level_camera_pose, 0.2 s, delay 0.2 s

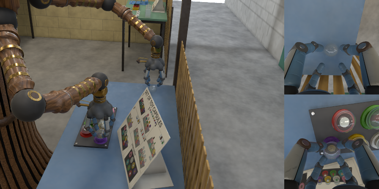R -167 887 1197, 0 100 0, 81 0 58, 46, tips 0 -33 178, 34 -1 178, 0 33 178, -33 0 178. L 119 884 1774, 0 100 0, -69 0 72, 70, tips 0 45 179, 45 0 179, 0 -45 179, -44 0 179. Base. Camera 950, 2 49 87, 100 -5 0
R458722549500600500581500558046t500500500i500500500m500500500r500500500 L530721694500600500431500572070t500500500i500500500m500500500r500500500 B500500500

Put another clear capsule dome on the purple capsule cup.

R458723549500600500581500558050t500497500i503500500m500502500r497500500 L530730694500600500431500572048t500487500i487500500m500512500r511500500
